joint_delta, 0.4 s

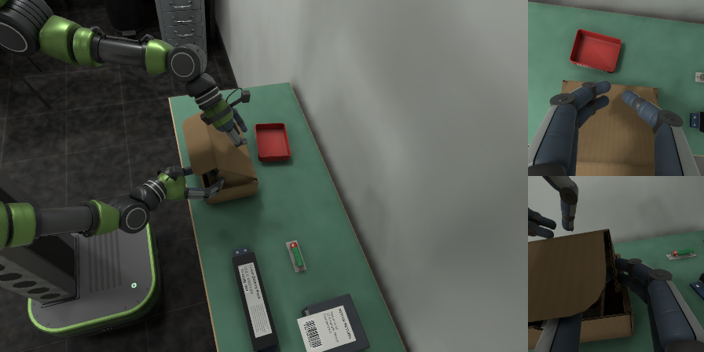R joints -15 -11 63 140 -39 -51, 509 -104 107, 98 -3 -17, -4 -100 -5, 0, tips 0 -9 144, 12 5 145, -12 6 146. L joints -23 7 83 33 -54 91, 589 -15 165, 49 0 -87, 1 -100 0, 16, tips 0 17 146, 12 -15 146, -12 -16 147. Torso joints 836. Base. Camera 427 -537 876, 22 47 -86, 96 -27 10

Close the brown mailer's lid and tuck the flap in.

R500502498496502503500t500512494i500485493m500491496 L487505462505513509501t500500500i500500500m500500500 B500500500
